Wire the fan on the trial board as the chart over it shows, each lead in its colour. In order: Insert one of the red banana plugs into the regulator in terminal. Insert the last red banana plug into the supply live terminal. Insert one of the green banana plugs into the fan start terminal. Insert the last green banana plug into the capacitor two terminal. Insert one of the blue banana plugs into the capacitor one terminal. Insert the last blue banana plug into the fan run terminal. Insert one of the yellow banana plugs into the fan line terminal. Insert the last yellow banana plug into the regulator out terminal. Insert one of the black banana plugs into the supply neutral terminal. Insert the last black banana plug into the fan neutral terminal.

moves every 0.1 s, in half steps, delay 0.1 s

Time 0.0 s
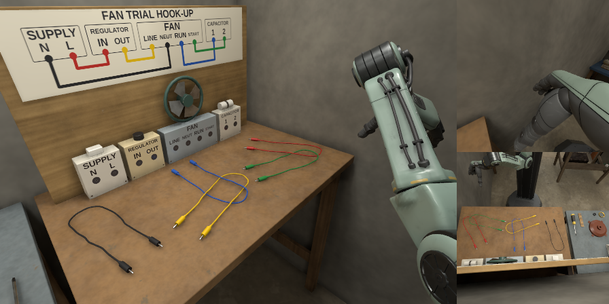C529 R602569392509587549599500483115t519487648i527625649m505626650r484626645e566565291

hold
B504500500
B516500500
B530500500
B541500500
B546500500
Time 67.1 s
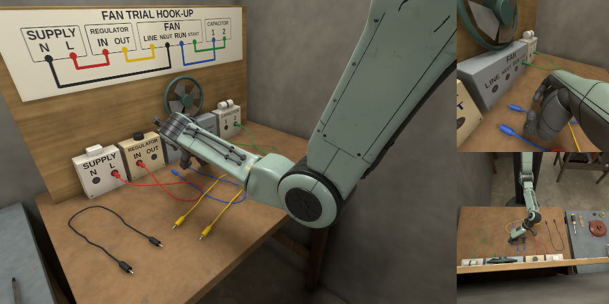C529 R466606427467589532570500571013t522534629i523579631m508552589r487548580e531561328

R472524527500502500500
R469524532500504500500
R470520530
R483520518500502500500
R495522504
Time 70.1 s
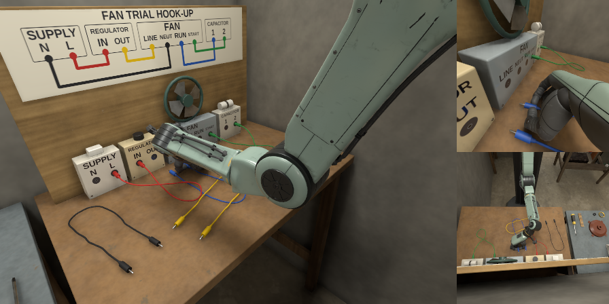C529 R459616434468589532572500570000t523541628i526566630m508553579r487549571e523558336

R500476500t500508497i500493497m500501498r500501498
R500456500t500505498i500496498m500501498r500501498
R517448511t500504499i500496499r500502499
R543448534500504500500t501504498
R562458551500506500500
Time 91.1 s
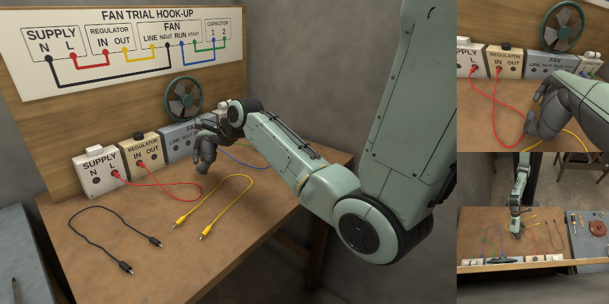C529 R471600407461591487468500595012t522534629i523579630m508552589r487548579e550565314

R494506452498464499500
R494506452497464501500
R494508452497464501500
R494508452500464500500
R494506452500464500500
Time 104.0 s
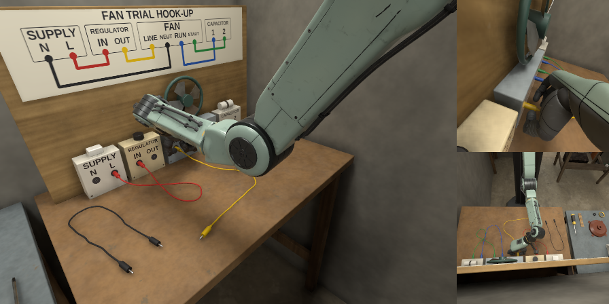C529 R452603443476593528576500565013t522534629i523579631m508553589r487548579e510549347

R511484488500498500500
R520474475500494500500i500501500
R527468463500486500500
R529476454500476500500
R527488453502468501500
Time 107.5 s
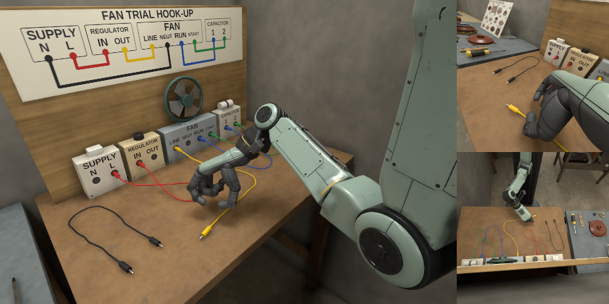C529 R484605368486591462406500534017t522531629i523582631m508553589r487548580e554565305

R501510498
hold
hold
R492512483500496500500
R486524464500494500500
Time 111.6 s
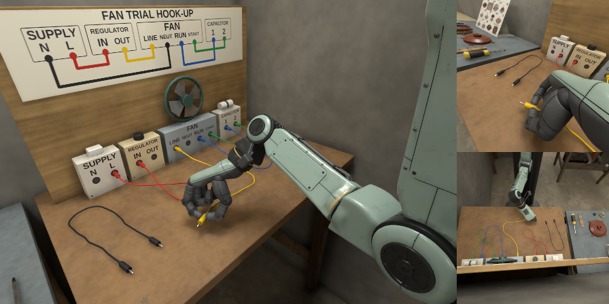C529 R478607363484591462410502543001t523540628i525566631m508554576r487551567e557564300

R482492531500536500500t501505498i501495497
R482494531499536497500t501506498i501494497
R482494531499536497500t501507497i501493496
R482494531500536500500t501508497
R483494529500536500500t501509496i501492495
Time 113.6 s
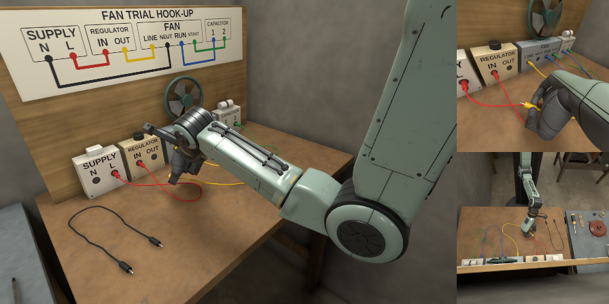C529 R457601399458591502525510596000t522541628i525566630m508554576r487552568e545564316

R482494531499534502500
R482496531499536502500
R480496530497536501500
R479494531497536501500
R478496533498536499500
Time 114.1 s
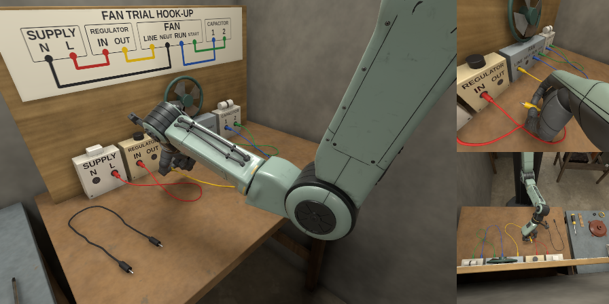C529 R451600408459590515556512582000t522541628i525566630m508554576r487552568e531562325

R475496534500534500500
R474496535499530502500
R475498534499526502500
R478502529500516500500
R481506521500506500500
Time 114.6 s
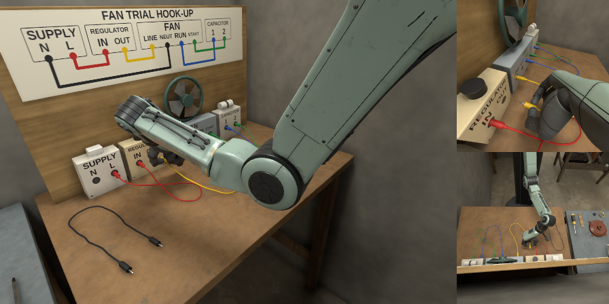C529 R445599418464590526578514561000t522541628i525566630m508554576r487552568e515555334

R489504512t503507498i501493497
R497500505t503506498i501494497
R499500502500500500500t502504499i500496498
R500500500
hold
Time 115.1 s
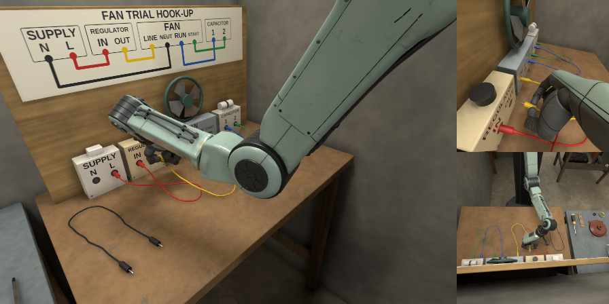C529 R442600421465590527580514558000t523541628i525566631m508554576r487552568e511553337

hold
R492502509498498499500
R483506518498496499500
R485512514498496499500
R494516506
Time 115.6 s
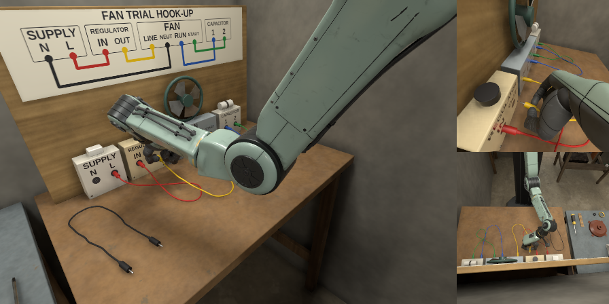C529 R440601423465590525579514560000t523541629i525566631m508554576r487552568e509551339

R498512503
R499506502
R499502502
R498500503
R497500505
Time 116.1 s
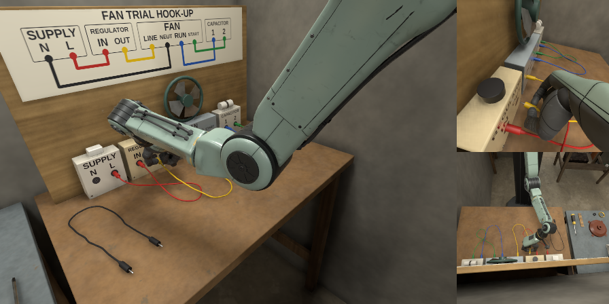C529 R439603424465590525579514560000t523541629i525566631m508554576r487552568e508551340

R494500506
R494500506
R497500505
R498498503
R498498503
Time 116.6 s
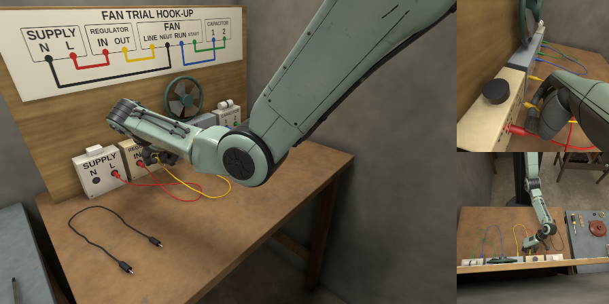C529 R438604425465591525579514560000t523541629i525566631m508554576r487552568e507550341

hold
hold
hold
R497500505498498499500t501508496i501492496m500500502r500500501
R495498511495496497500t502513494i502488493
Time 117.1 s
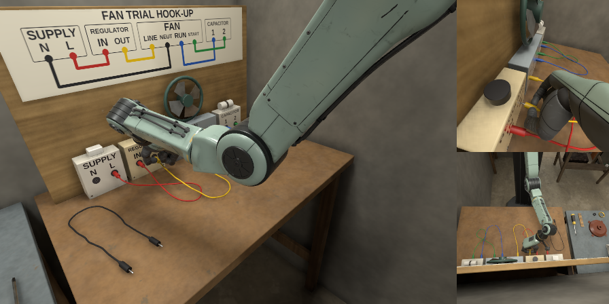C529 R437603426465590525579514560000t523541629i525566631m508554576r487552568e507549341

R493498514t502515493i503486492m500500501
R488498514498498499500t504518491i504483490m500500499
R489498512497496498500t504521489i504481487r500500499
R488498514497494498500t505523487i505478485
R490498515497494498500t506525485i506476483
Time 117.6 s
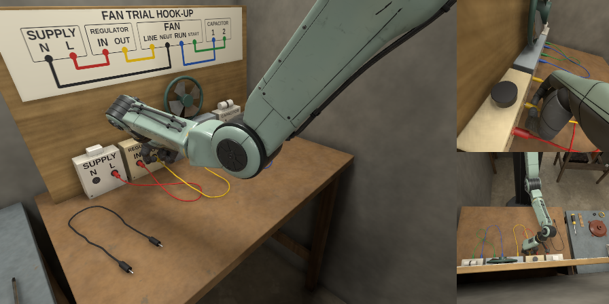C529 R436603427467592521577514562000t522541628i525566631m509554576r487552568e504547344

R492500512497494498500t506528483i506474480
R493500510498494499500
hold
R493500510
hold
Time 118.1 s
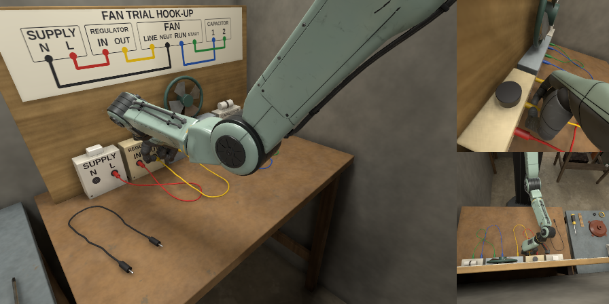C529 R436603428467593517574514566000t522542628i525566631m509554576r487552568e504546345

hold
R499500504
R503500499t505521488i505479486
R503500499t501508496i501492496
R503500499t500500499i500501500
Rt500499500
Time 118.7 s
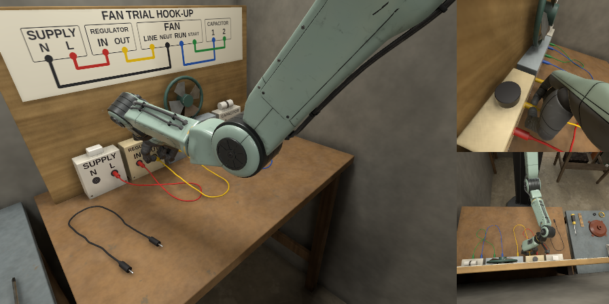C529 R436603428467593517574514566000t522541629i525565631m509554576r487552568e505547344

R503502499i500501500
Rt500499500i500501500
Rt499497500i499503500
Rt500493500i499510499m500499504r500499503
Rt500489501i499512499m500500507r500499506
Rt500493500i499509499m500500507r500499506
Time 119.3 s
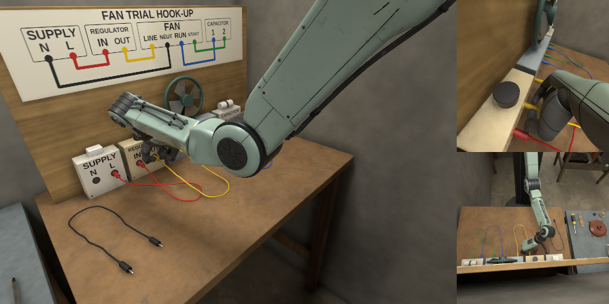C529 R437603428467593517574514566009t522535629i524573631m509553578r487551569e505547345

Rt500498500m499500507r500499507
Rt500503499m499499506r500499506
Rt500504500i500499500m500499505r500498505
Ri500499500m500500502
Rm500500502
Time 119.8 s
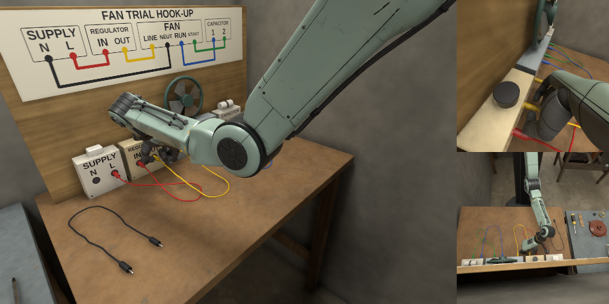C529 R437603428467593517574514566013t522533629i523579630m508552588r487549579e505547344

hold
R500498500
R503492495
R511484488500498500500
R516474477502492501500
R518468466502484501500
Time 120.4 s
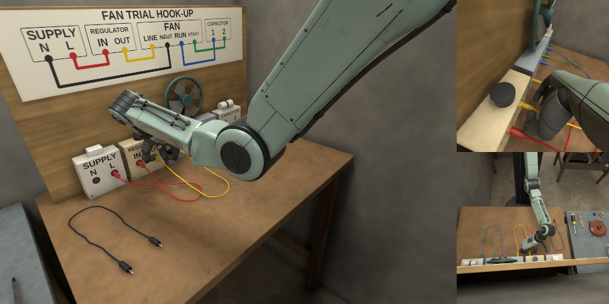C529 R438601426467593517573514567012t522534629i523579630m508552590r487548579e506548343

R512476460500474500500
R505488460501468498500
R501496462503464499500
R499500466502464501500
R498500467500464500500
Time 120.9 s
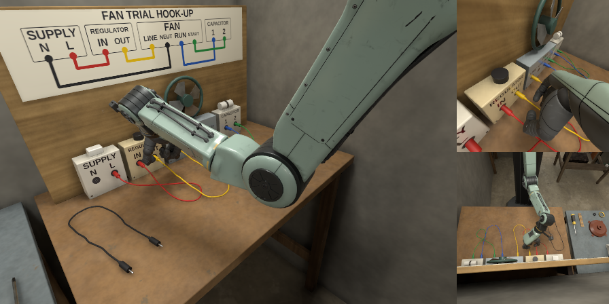C529 R440596415464593509552513585012t522534629i523579630m508552590r487548579e517556335

R498500467501464498500
R498502467502464501500
R497502469502464501500
R497502469502464501500
R497504469502464501500
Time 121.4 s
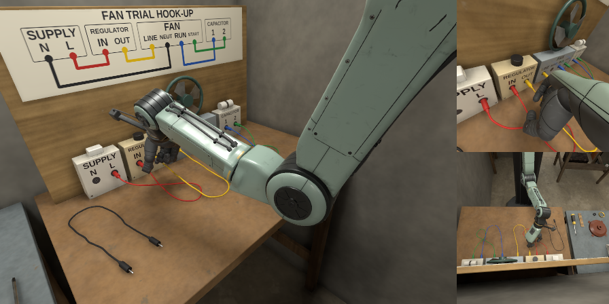C529 R439596406463593497520511597012t522534629i523579630m508552590r487548579e526560329

R496504471502464501500
R496502471501464503500
R497502469501464503500
R497504469502464501500
R494504469502464501500
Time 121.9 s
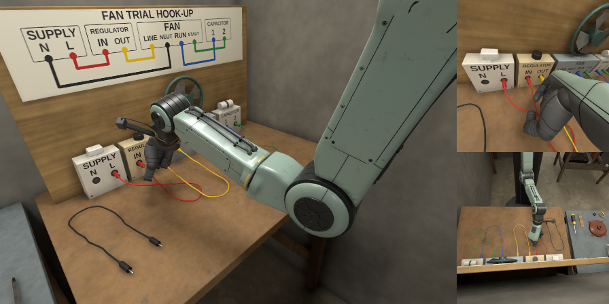C529 R438597397465593486485509598012t522534629i523579630m508552590r487548579e533562325

R494504469499464502500
R495502472501464503500
R496502471501464503500
R495504468499464502500
R494504469500464500500
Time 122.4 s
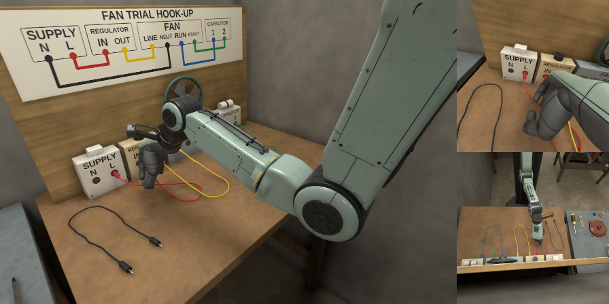C529 R437598388471592476452508587012t522534629i523579630m508552590r487548579e536563323

R494504469502464501500
R494504469501464503500
R494504469499464502500
R495504472499464502500
R496504471499464502500
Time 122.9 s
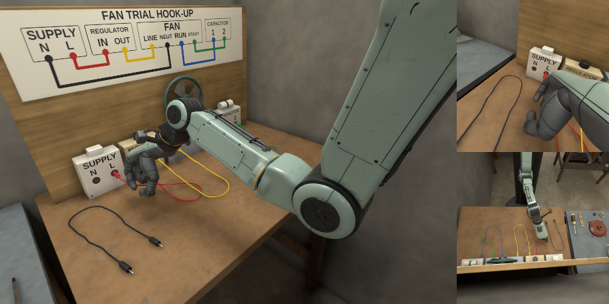C529 R436599379480593468425506566012t522534629i523579630m508552590r487548579e536563324

R494502469501464503500
R492502468501464503500
R494504469499466502500
R494504469499466502500
R494504469499464502500
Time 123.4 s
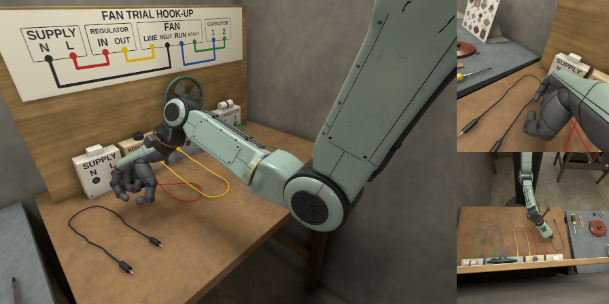C529 R434600370490592463407505536012t522534629i523579630m508552590r487548579e533562327

R494504469499464502500
R492502468497464501500
R492502468497464501500
R494504469499464502500
R495504468498464503500
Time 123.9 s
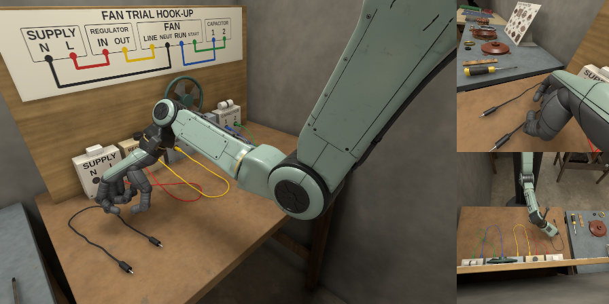C529 R433601361503592461400504502012t522534629i523579630m508552590r487548579e528560332

R494502467498464503500
R494502469499464502500
R494504469498464499500
R494504467497464501500
R494504467499464502500
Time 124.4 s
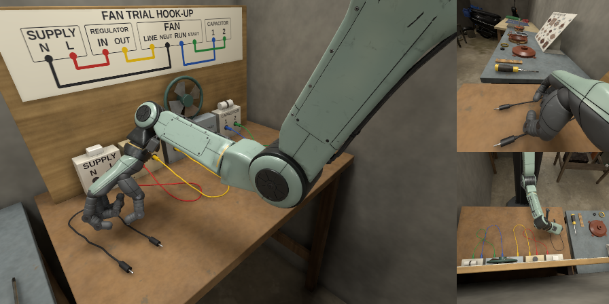C529 R432602352515592463406502467012t522534629i523579630m508552590r487548579e520557335

R495506468499466502500
R495506468497466501500
R496508473497470501500
R497508479499478502500
R498510489500488500500
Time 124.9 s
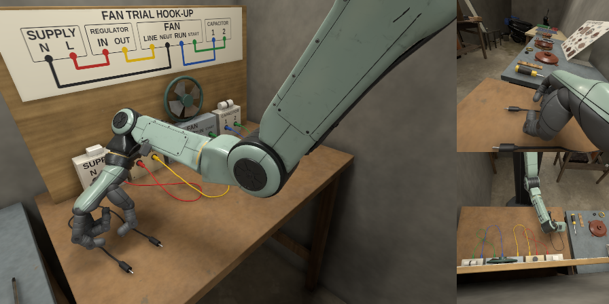C529 R431605344525591468420500440012t522534629i523579630m508552590r487548579e511553338

R499514494
hold
R502502501500500500500
hold
R500500500
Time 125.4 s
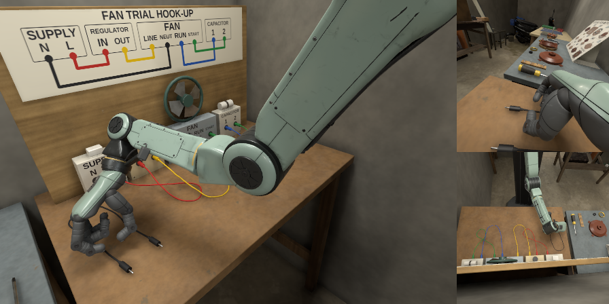C529 R431607343526591469423500436012t522534629i523579630m508552590r487548579e509552338

R501502498
R512512486500498500500
R523522472500496500500
R531524465500496500500
R528520466500496500500
R517522478500496500500
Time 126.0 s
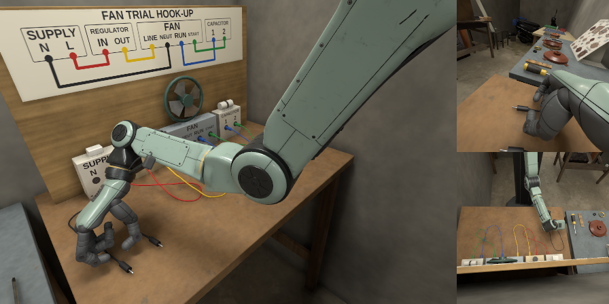C529 R435610338527591469424500435012t522534629i523579630m508552590r487548579e513555334

R507524493
R501520498
R500514500
R500506500
hold
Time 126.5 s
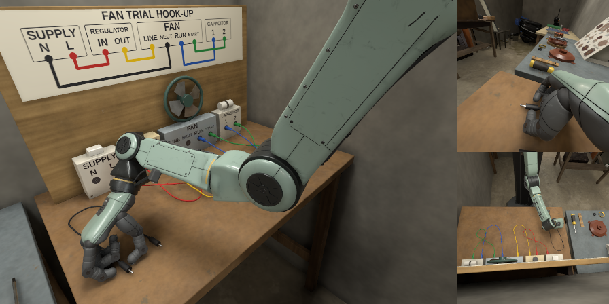C529 R438616335528591470425500433012t523534629i523579630m508552590r487548579e515556332

hold
Rt499502500i500497500
Rt499504500i500495500
hold
R500504500i500495500
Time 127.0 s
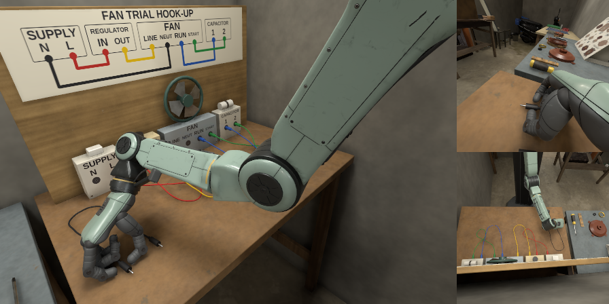C529 R438616335527591470425501434010t523535628i523576630m508552590r487548579e515556332

Ri501495500
Rt499502500
Rt499502500i500495500
Rt499503500i500496500
Rt499503501i500496501
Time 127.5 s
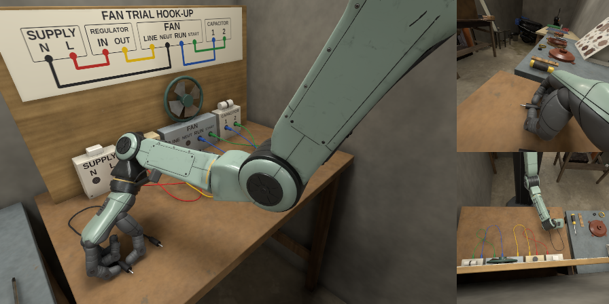C529 R438616335527591470425501434003t523539628i524570630m508552590r487548579e515556332

Rt499500500i500499500
Rt500503498i501496497m500500497r500501498
Rt501507496i502493495m500499496r500500496
Rt501508497i502492496
Rt500509497i501492497m500500496r500500497
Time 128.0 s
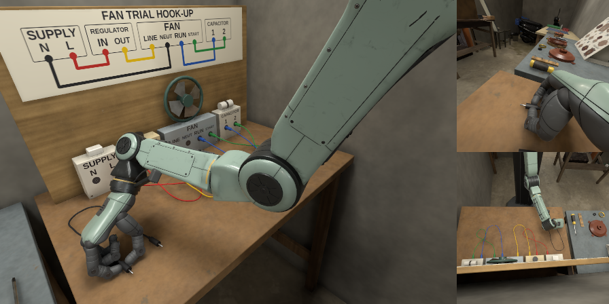C529 R438616335527591470425500433000t523540627i525567629m508552587r487549577e515556332

Rt500509497m500500496r500500497
Rm500500496r500500497
Rt501509497m500500496r500501497
R500498500m500500496r500501497
R500492500
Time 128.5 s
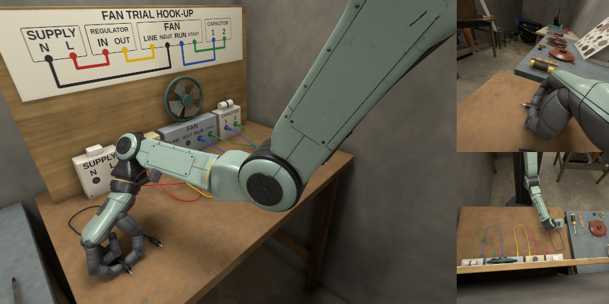C529 R438616335527591470425500434000t523541628i525566630m508552581r487549572e515556332

R499480502500504500500t500508497i501494497m500501497r500501497
R498466506500512500500t500505498i501496499m500501497r500501497
R497464512501520498500t500504498i500497499
R493474517501528498500m500501499r500502498
R491484520502534497500t501506497i501495497
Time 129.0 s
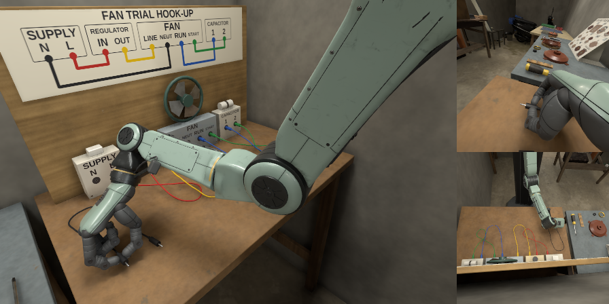C529 R437609336525591468420501440000t522541629i525567631m508553576r487550568e518557332

R491490520501536496500t501505498i501496498
R492492519501538496500t501506497i501495497
R492492519502538497500t501507497i501494497
R492494519502536497500
R492496519501536498500t501509496i502493496
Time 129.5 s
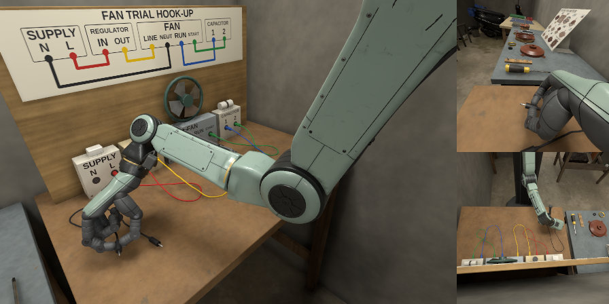C529 R434606342516591462404505471000t523541628i525566630m508554576r487552567e524560329

R492496519499536497500i502492496
R491496520501536496500t501506497i501495498
R492496519501536496500t500507496i500494497
R490496518502536497500t500506497i500495498
R490496518502536497500t501507496i501494497
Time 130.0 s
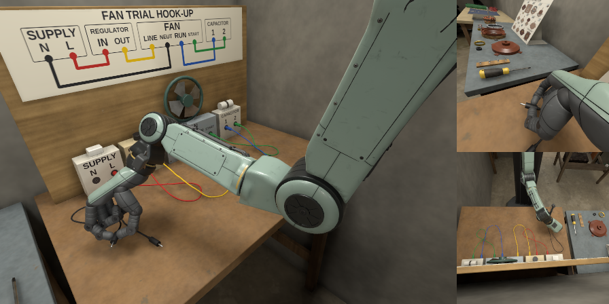C529 R432605347505591458401509506000t523541628i525566630m508554576r487552567e530561326

R493496517499536497500t501508496i501493497
R493496517499536497500t501509496i501492496
R492498519499536497500
R490498518498536496500t501511495i502491496
R490498518498536496500
